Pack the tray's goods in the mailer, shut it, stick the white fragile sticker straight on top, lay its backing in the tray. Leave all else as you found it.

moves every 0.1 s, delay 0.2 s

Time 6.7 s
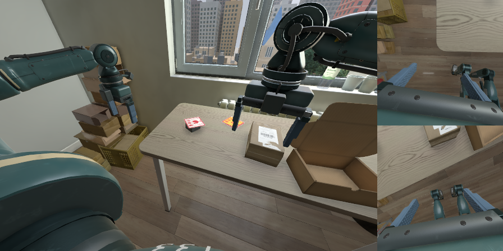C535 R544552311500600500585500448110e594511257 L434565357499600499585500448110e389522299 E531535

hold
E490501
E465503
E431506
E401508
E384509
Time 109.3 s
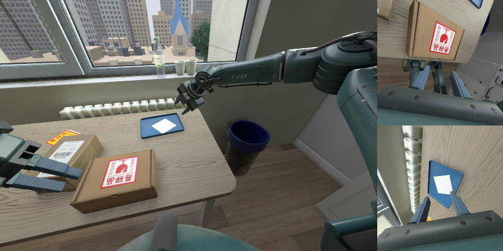C538 R489574377454578543556563446050e572513310 L433568285551584520582445519051e365534212 E492538

done
